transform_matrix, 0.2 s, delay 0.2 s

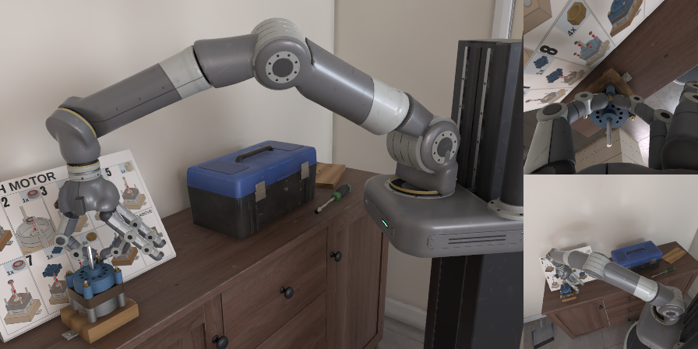R 756 63 117, 0 0 -100, -100 -1 0, 7, tips 0 -17 159, 30 121 160, 0 13 161, -30 124 157. Base. Camera 473 915 555, -7 -95 -31, -100 8 -3
matrix: 0.006 -1.000 -0.003 0.756 -1.000 -0.006 -0.002 0.063 0.002 0.003 -1.000 0.117; gripper: 0.007; thumb: 0.000 -0.017 0.159; index: 0.030 0.121 0.160; middle: 0.000 0.013 0.161; ring: -0.030 0.124 0.157
base: 0.000 0.000 0.000

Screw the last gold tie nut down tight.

matrix: 0.615 -0.789 -0.001 0.757 -0.789 -0.615 0.000 0.062 0.000 0.001 -1.000 0.117; gripper: 0.000; thumb: 0.000 -0.011 0.158; index: 0.030 0.125 0.157; middle: 0.000 0.008 0.160; ring: -0.030 0.124 0.156
